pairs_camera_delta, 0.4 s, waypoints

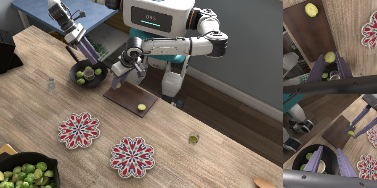R -218 -166 1209, 54 71 45, -7 57 -82, 44. L -108 -47 1163, -32 49 81, -68 48 -56, 35. Base. Camera 978, 3 -63 -77

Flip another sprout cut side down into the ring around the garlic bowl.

R: position x=+0 y=-3 z=-41 rotation rx=+5.2 ry=+27.9 rz=-4.0 | L: position x=-26 y=-40 z=-27 rotation rx=+5.0 ry=-11.9 rz=+28.3 grip=-1 | base forward=+0 left=+0 turn_left=+0.0
